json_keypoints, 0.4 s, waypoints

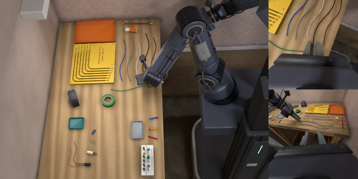R 322 283 968, -29 88 -38, 95 31 0, 30. L 127 486 880, 54 18 -82, 31 -95 0, 16. Camera -838 413 2368, 52 7 -85, 1 -100 -8
{"right": {"points": [356.6, 177.7, 1013.7, 298.1, 275.5, 968.5, 345.9, 291.1, 968.3]}, "left": {"points": [61.9, 464.9, 978.2, 132.8, 468.9, 879.8, 121.8, 503.2, 879.8]}}

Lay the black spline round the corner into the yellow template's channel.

{"right": {"points": [356.6, 177.7, 1013.7, 298.0, 275.5, 968.5, 345.8, 291.1, 968.3]}, "left": {"points": [63.6, 464.2, 963.3, 134.6, 468.8, 865.0, 123.4, 503.1, 865.2]}}
